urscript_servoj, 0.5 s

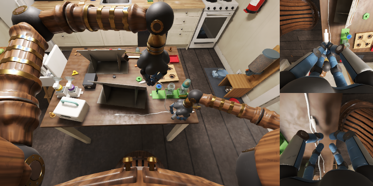R joints 76 67 -125 117 57 -65 -82, 465 -275 62, 0 17 -99, -70 70 12, 32, tips 0 -26 179, 25 0 178, 0 26 179, -25 0 178. L joints 20 94 -81 122 -83 96 147, 467 -55 481, 0 0 -100, 72 70 0, 1, tips 0 11 182, 10 0 184, 0 -9 184, -9 1 183. Torso joints 589. Base. Head 0 57. Camera 107 -3 940, 54 0 -84, 0 -100 0
servoj([1.3187, 1.1612, -2.1870, 2.0464, 0.9995, -1.1408, -1.4233]) # right
rq_move(213) # right
set_thumb([0.000, -0.026, 0.179]) # right
set_index([0.025, 0.000, 0.178]) # right
set_middle([0.000, 0.026, 0.179]) # right
set_ring([-0.025, 0.000, 0.178]) # right
servoj([0.3493, 1.6321, -1.4176, 2.1358, -1.4405, 1.6706, 2.5713]) # left
rq_move(254) # left
set_thumb([0.000, 0.011, 0.182]) # left
set_index([0.010, 0.000, 0.184]) # left
set_middle([0.000, -0.009, 0.184]) # left
set_ring([-0.009, 0.001, 0.183]) # left
set_torso([0.589])
set_base([0.000, 0.000, 0.0000])
set_head([0.0007, 0.9990])

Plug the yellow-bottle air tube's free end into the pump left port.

servoj([1.2956, 1.1688, -2.1816, 2.0125, 1.0350, -1.1201, -1.4957]) # right
set_index([0.026, 0.000, 0.178]) # right
set_ring([-0.026, 0.000, 0.178]) # right
servoj([0.3496, 1.6318, -1.4177, 2.1353, -1.4406, 1.6705, 2.5705]) # left
rq_move(255) # left
set_thumb([0.000, -0.008, 0.171]) # left
set_index([-0.018, 0.000, 0.168]) # left
set_middle([0.000, 0.017, 0.168]) # left
set_ring([0.018, 0.000, 0.168]) # left
set_base([0.000, 0.000, -0.0001])
set_head([-0.0020, 0.9995])
